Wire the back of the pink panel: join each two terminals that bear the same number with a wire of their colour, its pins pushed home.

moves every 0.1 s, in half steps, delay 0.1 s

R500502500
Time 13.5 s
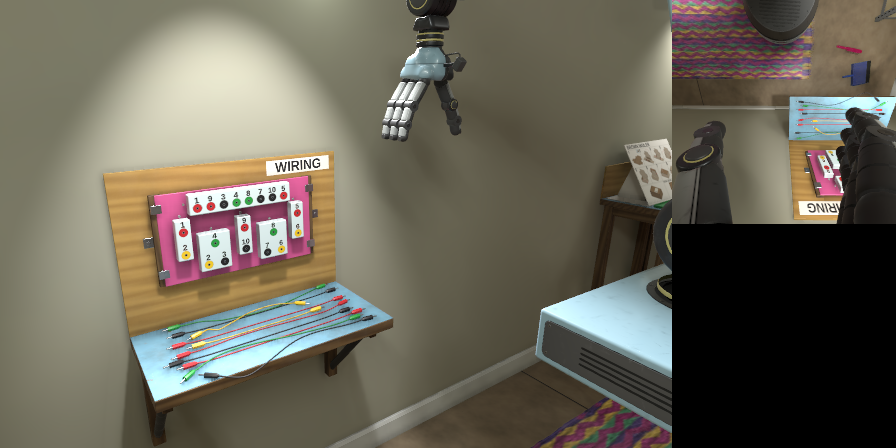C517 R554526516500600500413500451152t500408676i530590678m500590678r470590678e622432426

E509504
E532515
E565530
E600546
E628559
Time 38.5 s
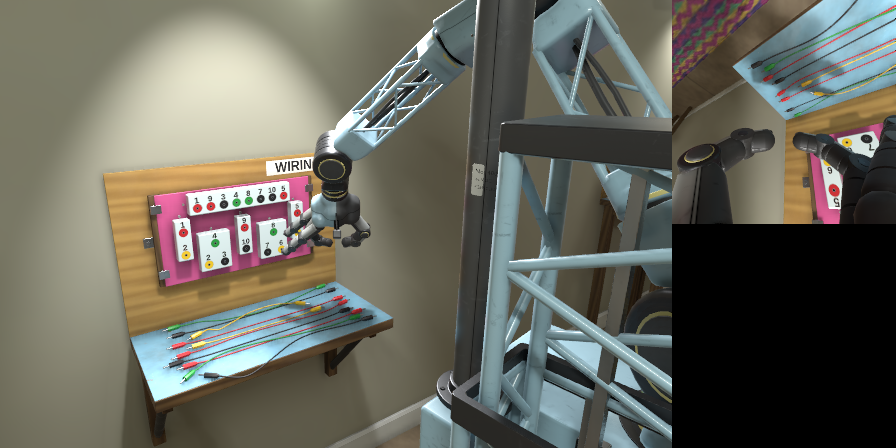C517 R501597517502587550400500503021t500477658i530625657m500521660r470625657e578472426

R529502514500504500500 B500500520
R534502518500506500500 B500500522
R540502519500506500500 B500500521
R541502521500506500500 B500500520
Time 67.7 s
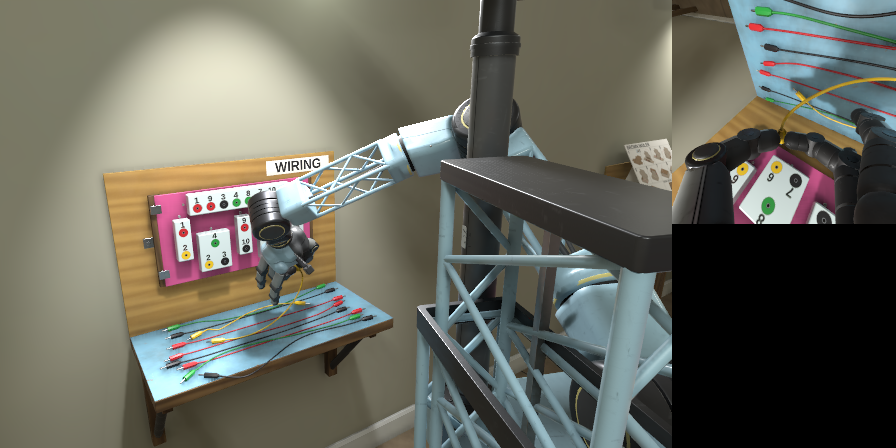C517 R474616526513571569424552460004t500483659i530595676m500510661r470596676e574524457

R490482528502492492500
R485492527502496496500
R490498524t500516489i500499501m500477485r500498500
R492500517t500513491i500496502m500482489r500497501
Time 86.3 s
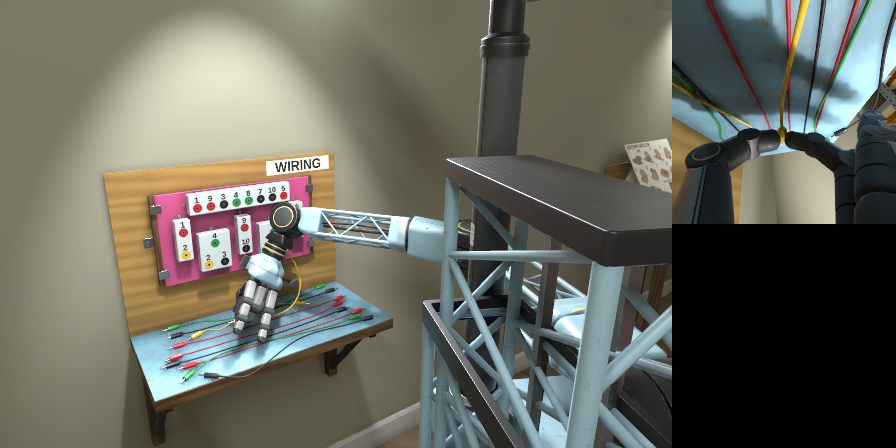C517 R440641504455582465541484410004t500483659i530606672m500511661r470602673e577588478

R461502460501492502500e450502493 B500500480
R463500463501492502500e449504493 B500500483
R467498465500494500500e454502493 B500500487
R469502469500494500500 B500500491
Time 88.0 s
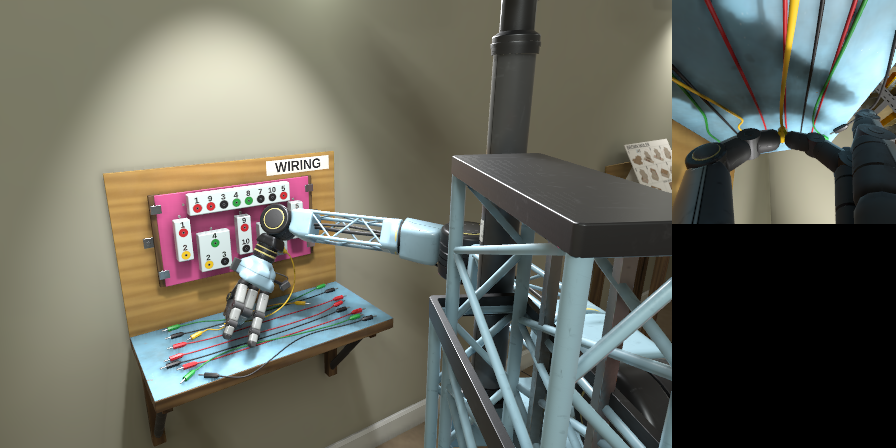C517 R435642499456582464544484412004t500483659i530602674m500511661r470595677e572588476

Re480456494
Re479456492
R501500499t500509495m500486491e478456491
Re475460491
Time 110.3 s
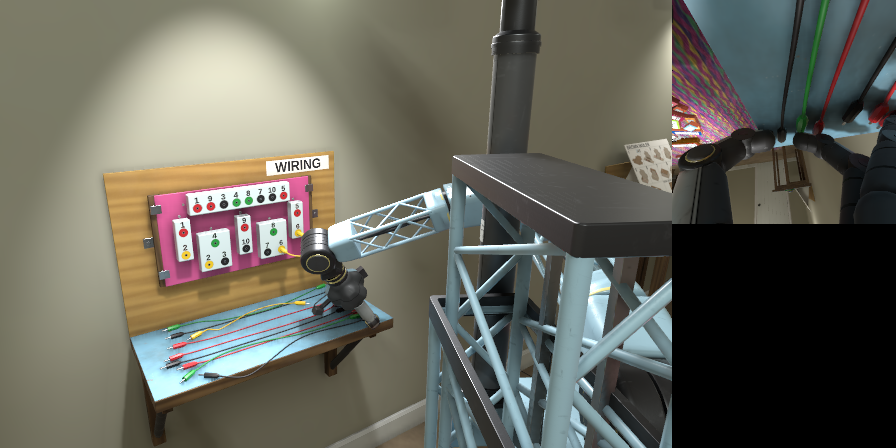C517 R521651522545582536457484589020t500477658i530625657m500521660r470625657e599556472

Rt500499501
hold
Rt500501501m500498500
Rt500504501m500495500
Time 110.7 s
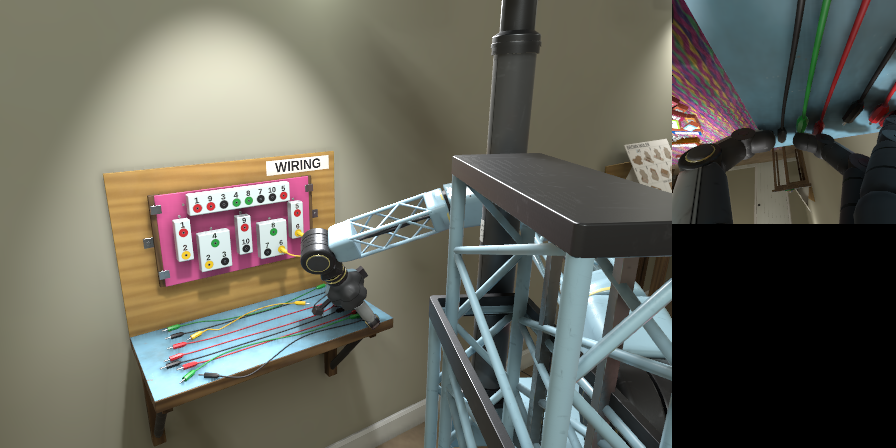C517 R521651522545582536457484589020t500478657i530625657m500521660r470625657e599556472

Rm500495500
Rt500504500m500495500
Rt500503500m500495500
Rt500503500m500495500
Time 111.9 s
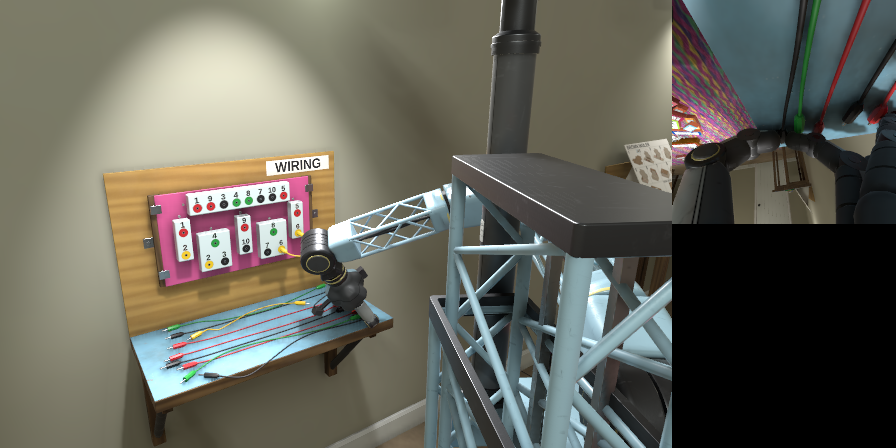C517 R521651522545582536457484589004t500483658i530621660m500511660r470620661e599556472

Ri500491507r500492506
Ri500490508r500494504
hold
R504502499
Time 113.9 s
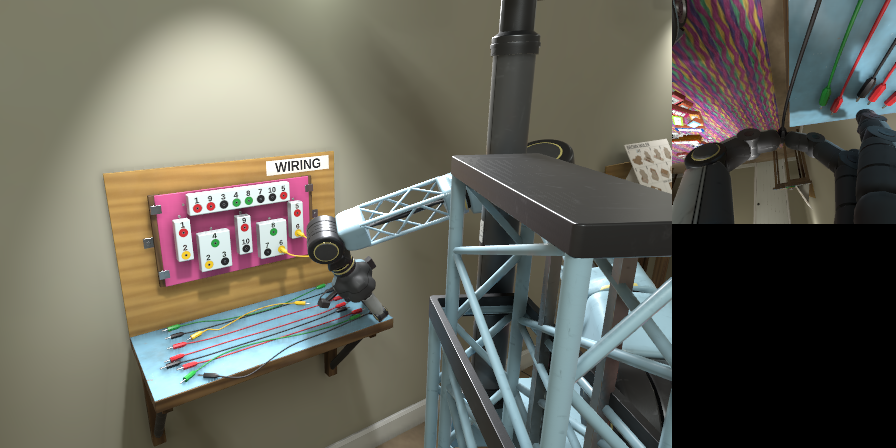C517 R525639510544582537455485588004t500483658i530602674m500511661r470604673e606546468

R506430480503472506500t500509495m500487492e536460477
R502420482501466507500t500511494m500484491e539456471
R492414483501462507500t500512493m500482489e539454469
R483416488501462507500t500514492m500480487e533462471
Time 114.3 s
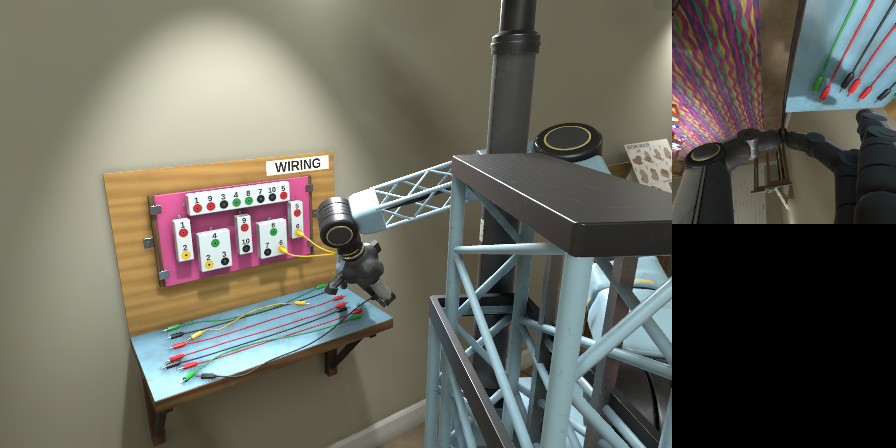C517 R525626507533583545439482577004t500483658i530602674m500511661r470605673e615537462

R472422494501462507500t500515490m500477484e523472478
R465424498501462507500t500516489m500475483e516480485
R455428504500462508500e507488490
R447434508500460508500e500496497
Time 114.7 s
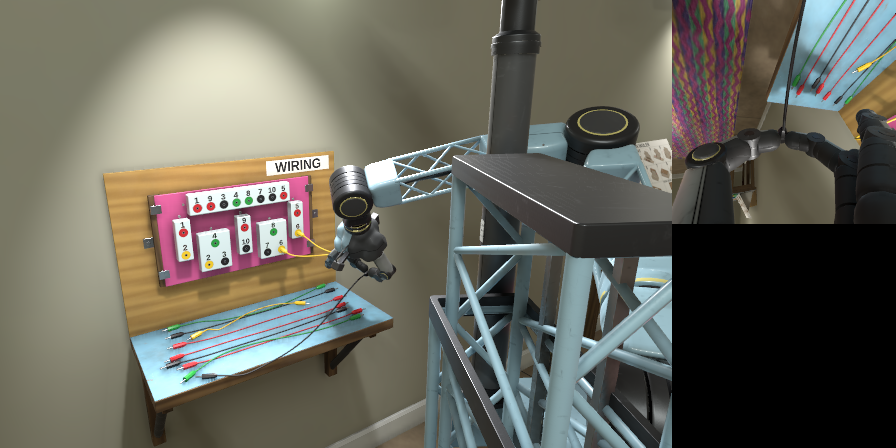C517 R519609506515584553422478558004t500484658i530602674m500511661r470605672e624531456

R440438512501460507500e491504505
R436440514503462509500e484510512
R433446516503462509500e478516515
R432450518503460509500e475520518
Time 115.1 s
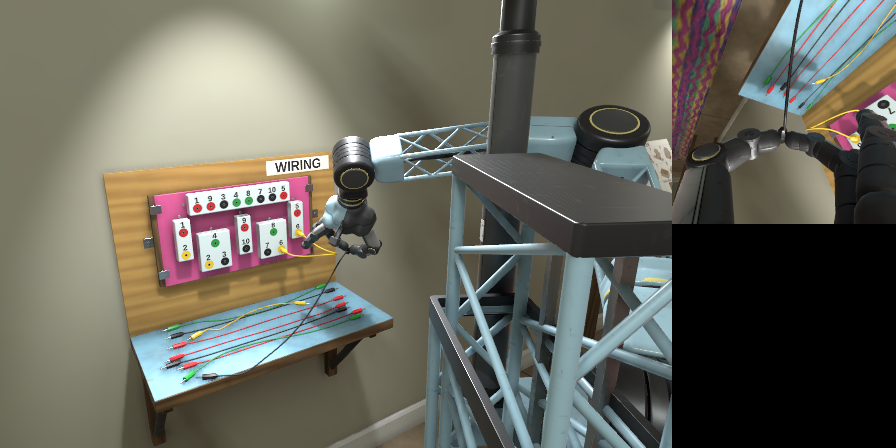C517 R506596508496584554410473534004t500484658i530602674m500511661r470605672e626531456

R432452518503460509500e474524522
R433456519501460510500e471528525
R437462521501460510500e470532526
R440464521503460509500e470536526
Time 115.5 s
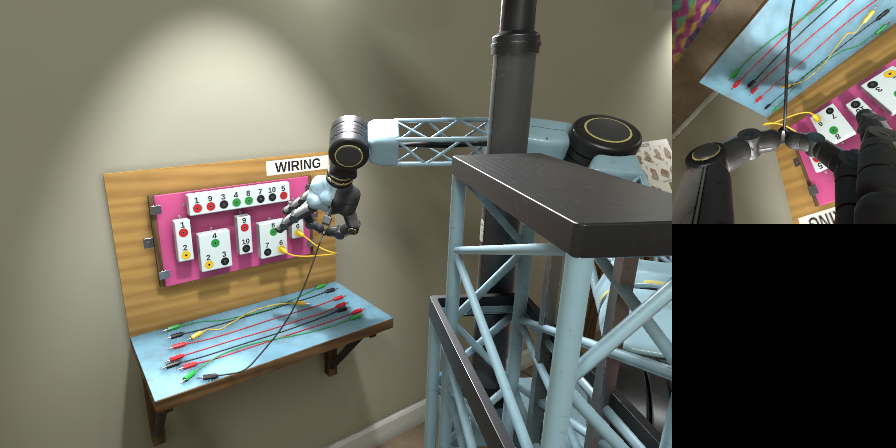C517 R491586512477583551405468508004t500484658i530602674m500511661r470605672e624536459

R443468518503462509500e468538527
R444470517503462509500e465540527
R449474518501460510500e464544529
R451476518501460510500e461546529
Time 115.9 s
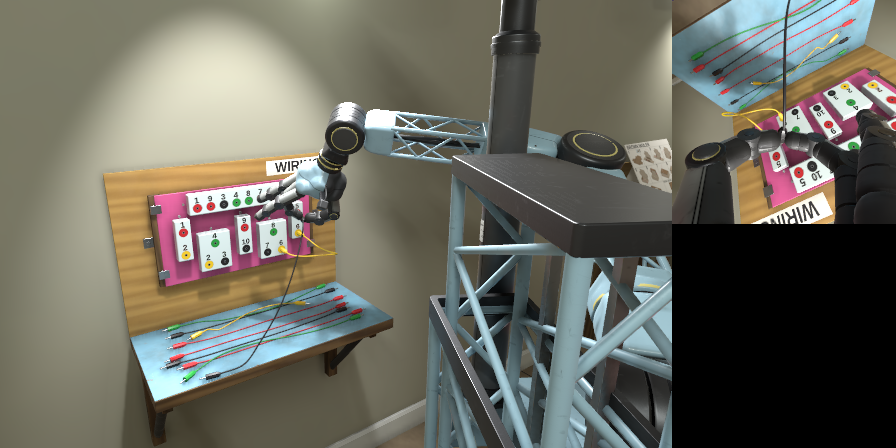C517 R479578515460581543409464482004t500484658i530602674m500511661r470605672e621543464

R454478521503464509500e454542527
R454482524501470507500e448538524
R458486528501476507500e441532522
R462492533501482504500e440526518
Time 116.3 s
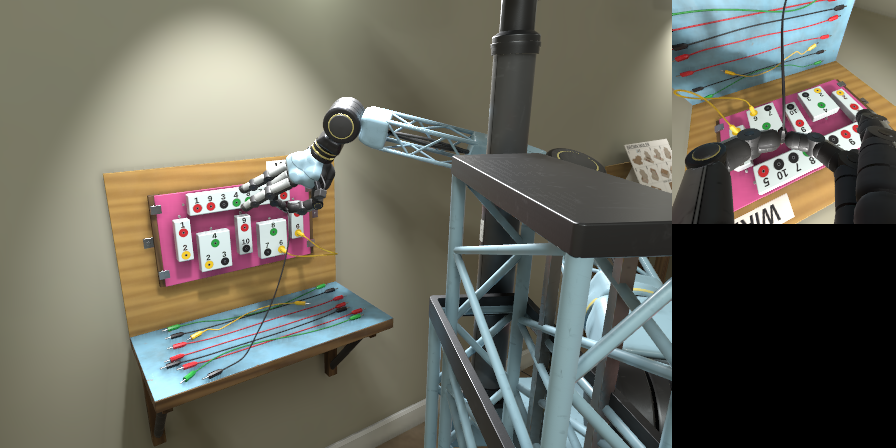C517 R468573520446578531418459459004t500484658i530602674m500511661r470605672e615552469

R471496533503490503500t500515490m500478485
R478498529501496501500t500511492i500498501m500483489r500501499
R488498522t500508495m500488493
R494500514r500502498
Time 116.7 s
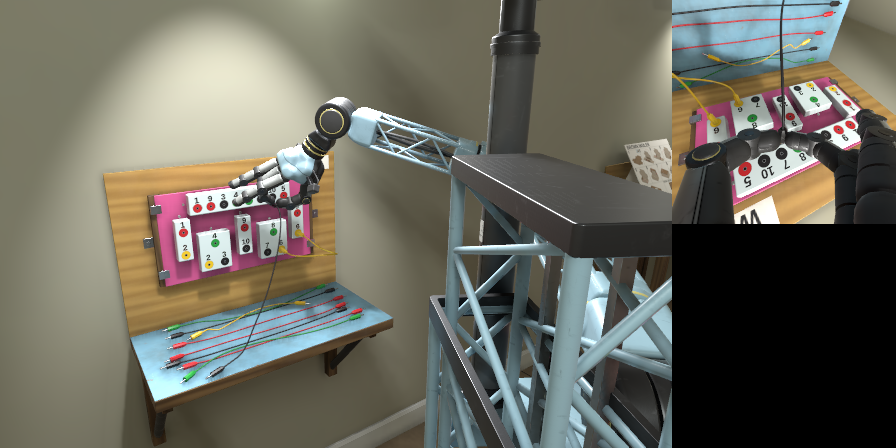C517 R461572526442577526423458452004t500484658i530601674m500511661r470604673e607556471

Rr500505497
R501500501501500501500
hold
hold
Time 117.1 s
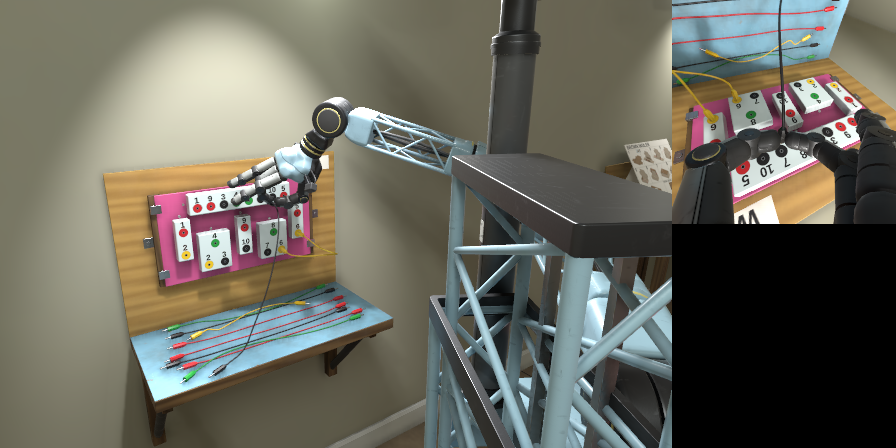C517 R460572528442577526423458452004t500484658i530600675m500511661r470604673e606556471

hold
hold
R497500511
R489498521
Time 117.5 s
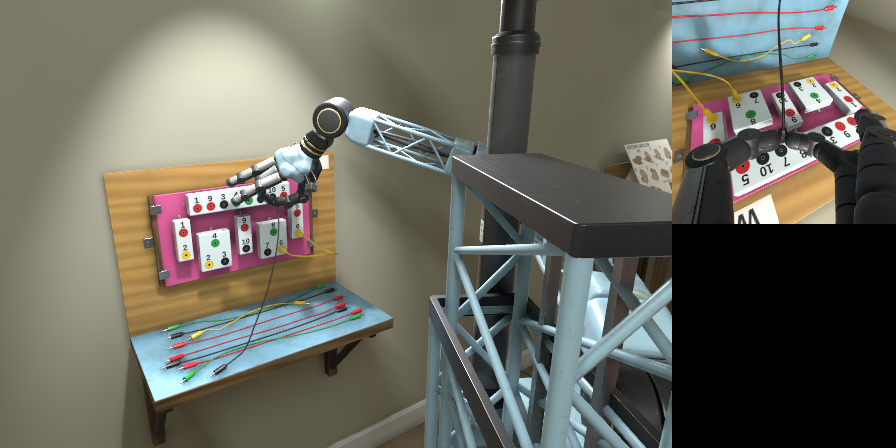C517 R460572528441577526423458452004t500484658i530600675m500511661r470607671e606556471

R486498526e455504504
R488498525501502501500e456504506
R489500521e460504504
R490504515
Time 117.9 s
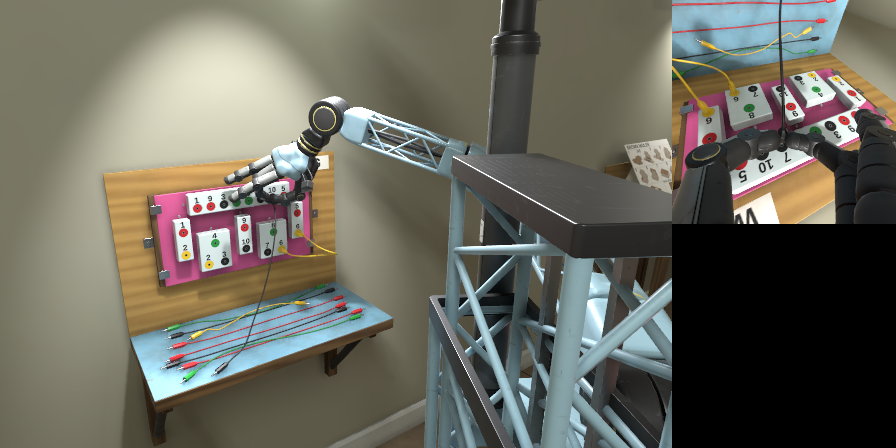C517 R457572533441576527423458452004t500484658i530600675m500511661r470607671e601557472

R491506511
R493506510
R496504507
R498502504
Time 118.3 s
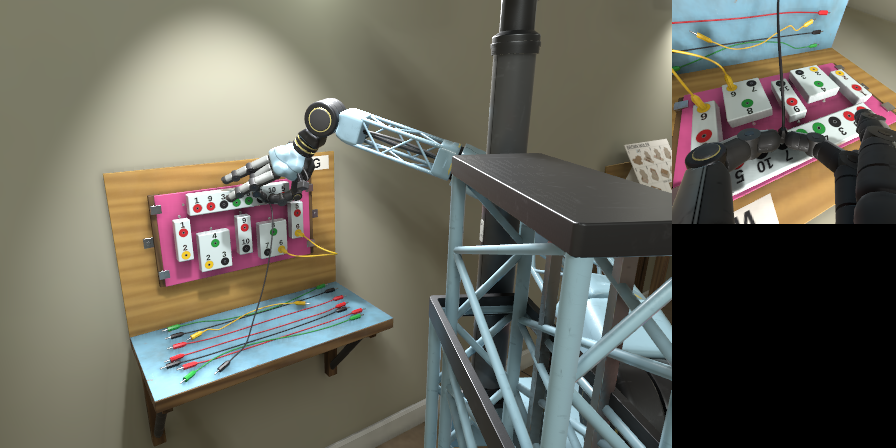C517 R455572536441576527423458452004t500484658i530600675m500511661r470607671e598557472

R501502504
R501502504
R501502504
R500500506t500510494i500500499m500485491r500501499
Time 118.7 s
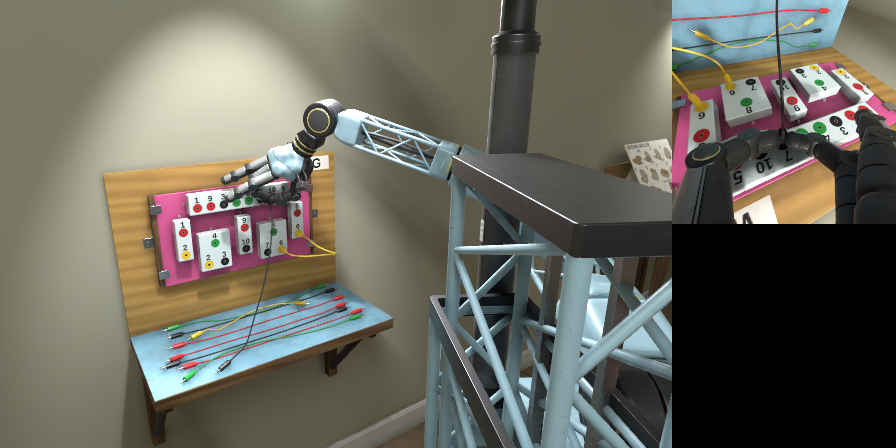C517 R454573537441576527423458452004t500484658i530600675m500511661r470607671e597557472

Rt500511493m500483490
R500500506t500513492i500499500m500481488
R501502504t500514491i500496502m500478486
R500502506t500516490i500495502m500476484
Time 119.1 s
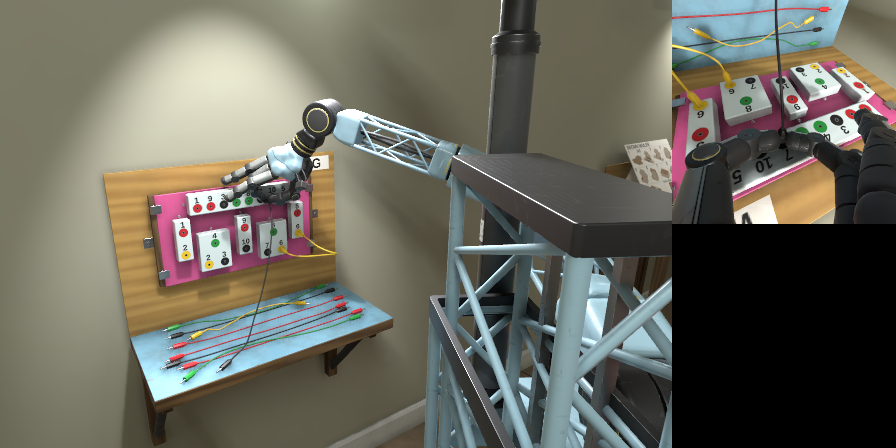C517 R454572537441576527423458452004t500484658i530599674m500511661r470604673e596557472

R500502506t500516489m500475483
R500500506
R500500506
hold
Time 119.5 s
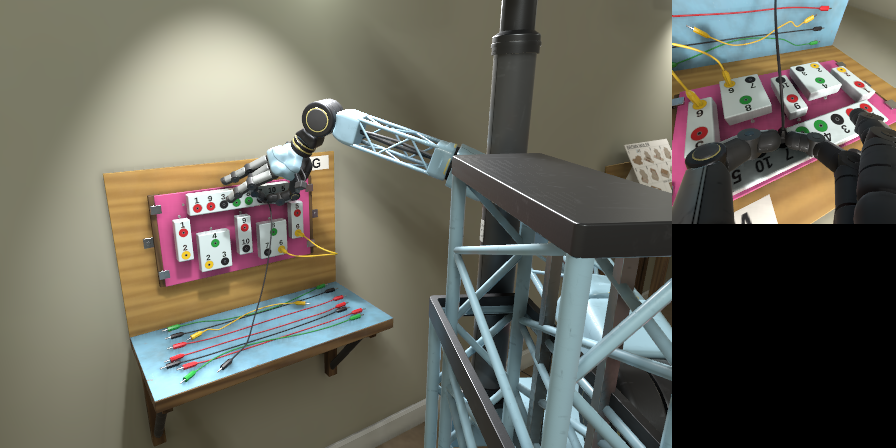C517 R454572538441576527423458452004t500484658i530594676m500511661r470603673e596557472

hold
hold
Rt500509495m500487493r500502499
Rt500500499m500499500r500501500
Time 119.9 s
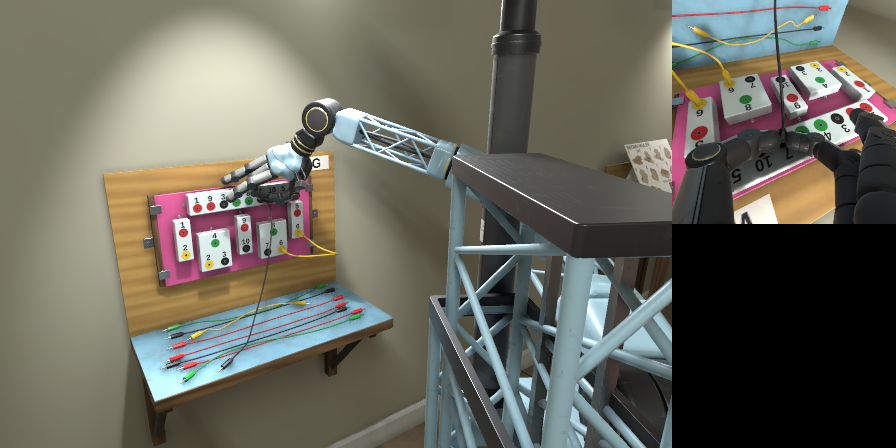C517 R453572538441576527423458452004t500484658i530594676m500511661r470603673e596557472

Rt500499500m500501500
hold
Rt500498500r500499501
Rt500497500i500506497m500503500r500503498
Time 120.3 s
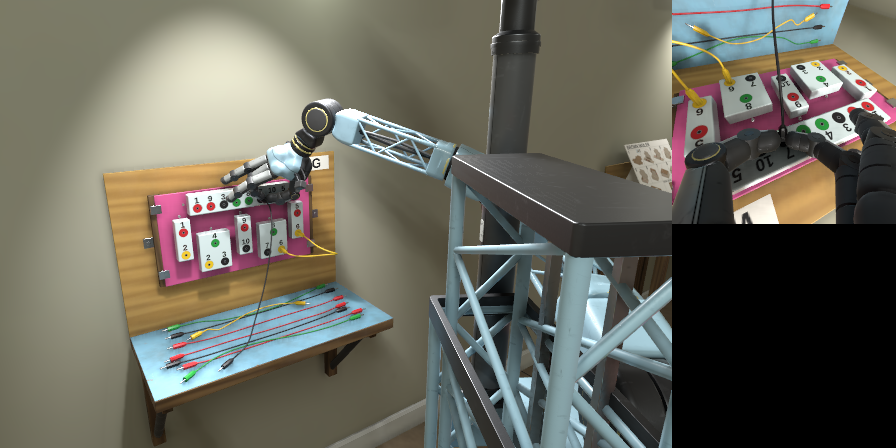C517 R453572539441576527423458452005t500483658i530594676m500512661r470604673e595557472

Rt500495500i500518491m500507499r500512492
Rt500497500i500520489m500506499r500515489
Ri500518488r500514489
Ri500512491r500510492
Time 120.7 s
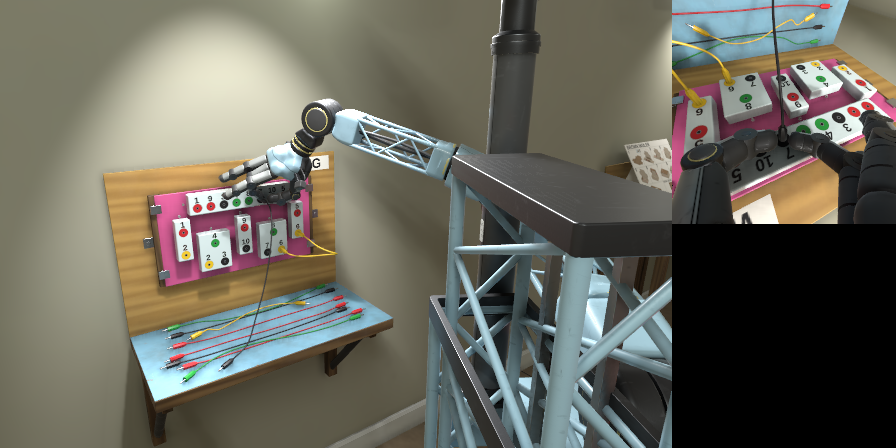C517 R453572539441576527423458452014t500480658i530609669m500517660r470614666e595557472

R503502497i500510492r500509492
R506506492r500509492
R509508486i500504497r500505496
R510510482t500501500r500505496
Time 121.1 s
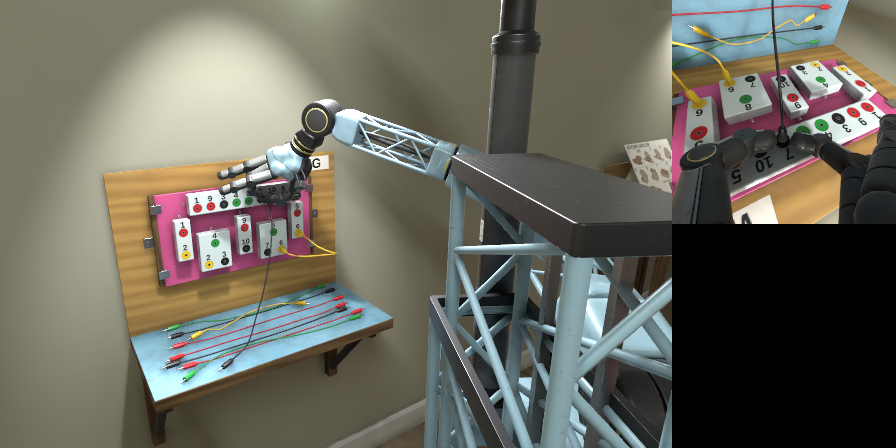C517 R453573538441576527423458452016t500479658i530622659m500518660r470620661e596557472

R510510482i500501499e499506501
R510510485e494508503
R507508487i500502498
R504504493r500502498
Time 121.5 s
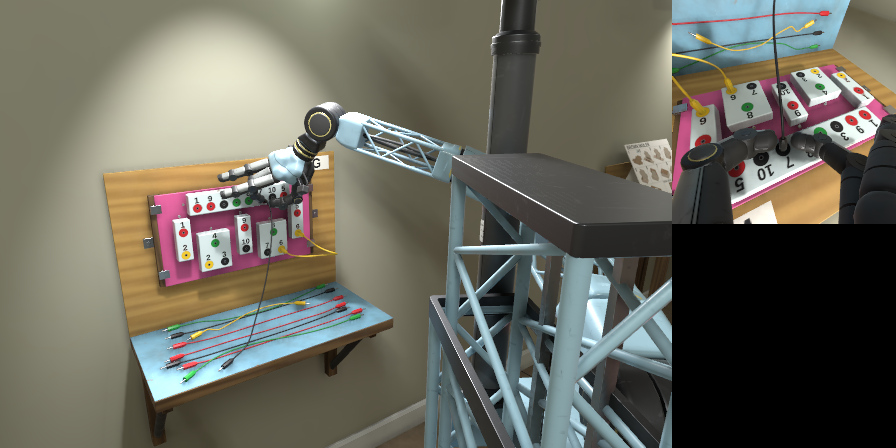C517 R455575535441576528423458452015t500480658i530623659m500518660r470623658e599558473

hold
hold
hold
R503500497t500503500i500502498m500496500r500502498
R503500494t500505500m500495500
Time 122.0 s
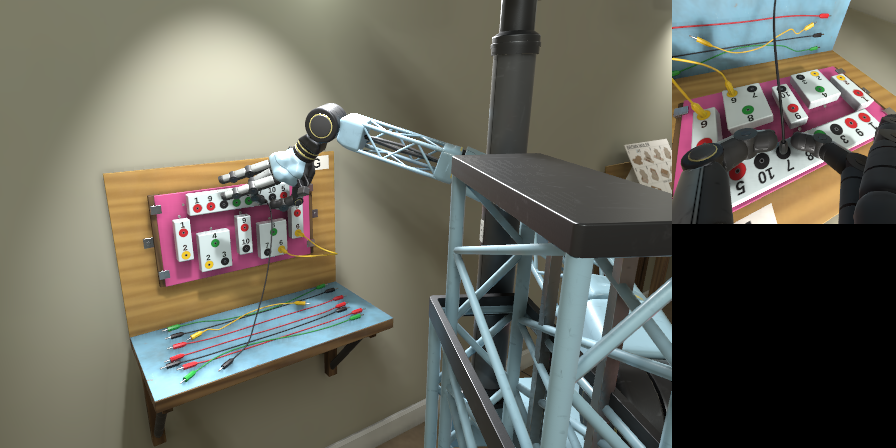C517 R455575534441576527423458452015t500480658i530623659m500518660r470623659e600558473

Rm500495500
Rt500504500m500495500
R501502504t500504500m500495500
R500502506m500495500
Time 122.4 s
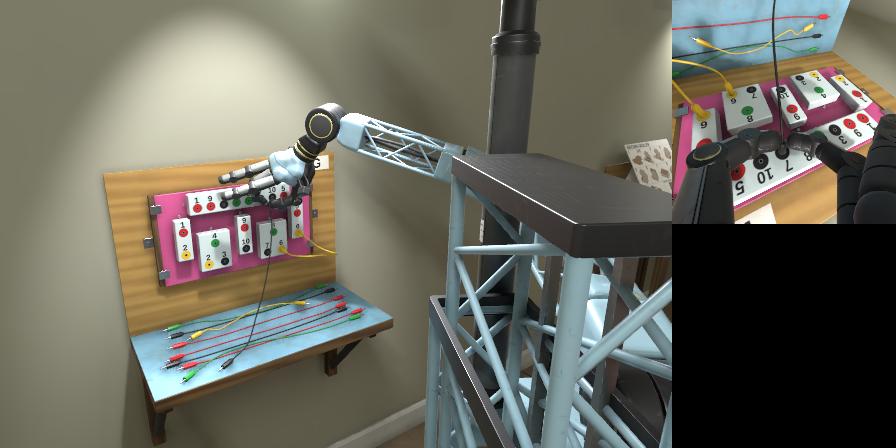C517 R455575533441576527423458452005t500484658i530622659m500513660r470622659e600558473

R496504507t500504500m500495500
R494504508t500502498m500495497r500502498
R493504513t500508495i500499500m500486492r500499501
R492506515t500514491i500496504m500478485r500496504
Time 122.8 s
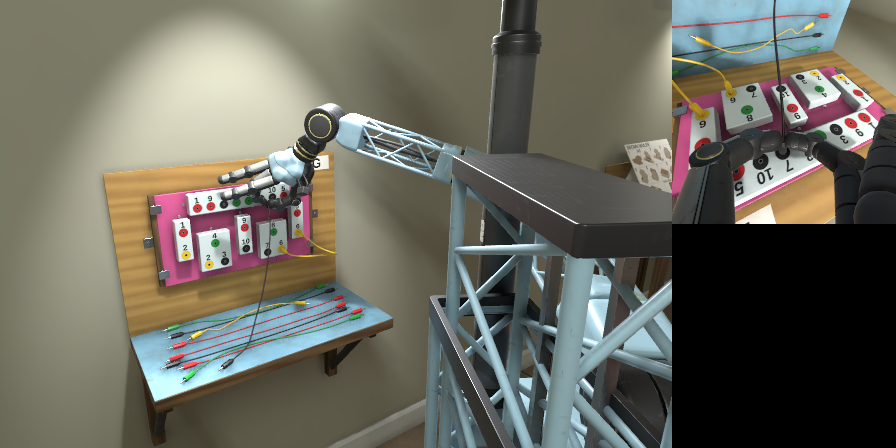C517 R455575534441576527423458452001t500486658i530622659m500510661r470622659e599558473

R492506515t500515490i500493506m500475483r500492506
R494506514t500515491i500493505m500476484r500491507
Ri500493505r500492506
Ri500493505r500492505
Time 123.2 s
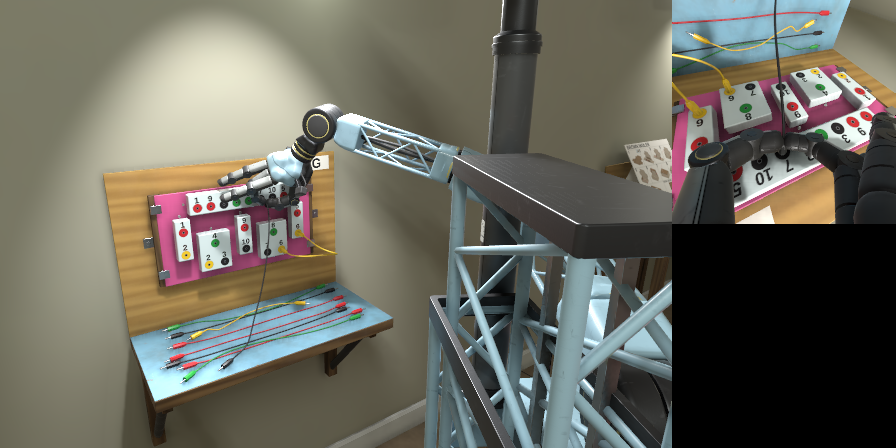C517 R454576535441576527423458452000t500487657i530615665m500509659r470615665e598558473

Ri500493505r500494504
Rr500495503
Ri500498501r500494503
R495504513
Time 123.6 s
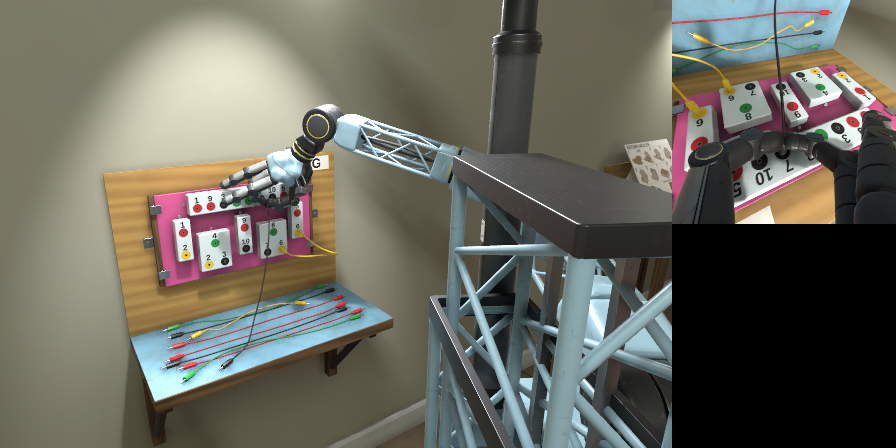C517 R454576535441576527423458452000t500487657i530607671m500509659r470607671e598558473

R493500513
R490496515i500498501r500495502
R487498512
R484502512i500496502r500495502
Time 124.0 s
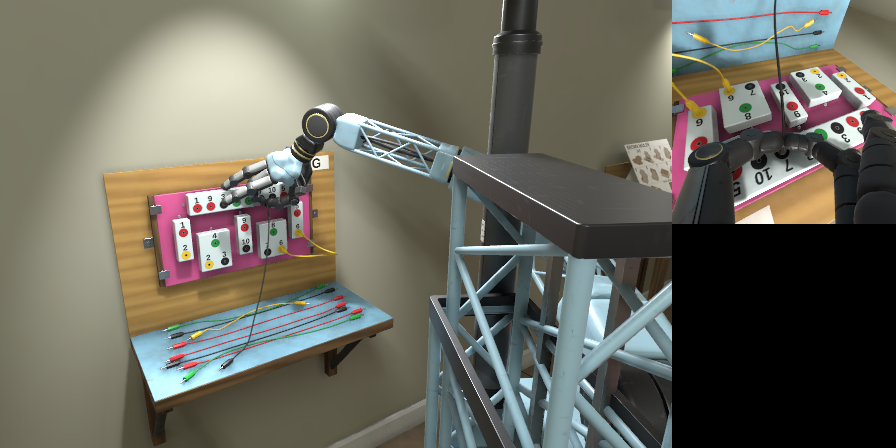C517 R454575535441576527423458452000t500487657i530606671m500509659r470600674e597558473

R486506511e460508504
R488512514i500497501r500496502
R494514517i500497502
R499516520i500496502m500477486
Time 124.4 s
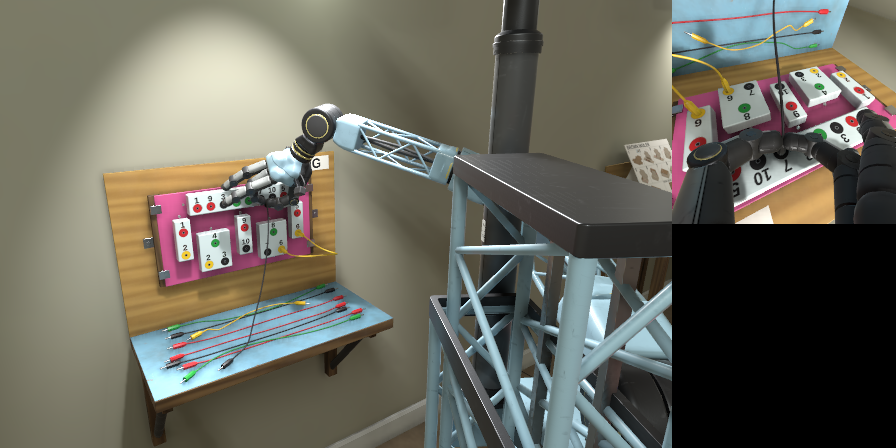C517 R453575535441576527423457452000t500486656i530602673m500508658r470599674e597559473

R502512523
R502510523
R501504521
R499500520i500499500
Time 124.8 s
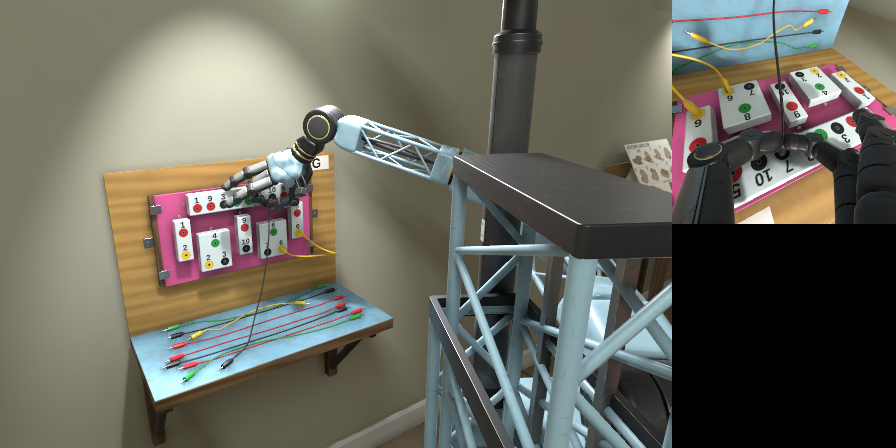C517 R453576536440576527424457452000t500487656i530598675m500509658r470599674e598559473

R498502516
R498506510i500498500
R498506510
R498506510
